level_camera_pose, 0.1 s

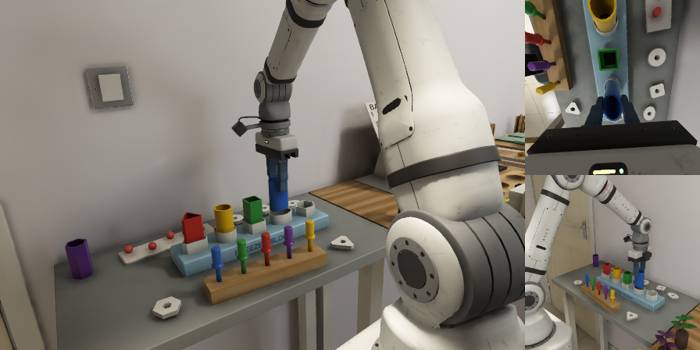R 19 279 787, 0 100 -1, -51 0 86, 30. Base. Camera 409, -2 31 95, 100 6 0
R505570447500600499449500586030 B500500500

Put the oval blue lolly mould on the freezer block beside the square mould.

R505573447500600499449500586024
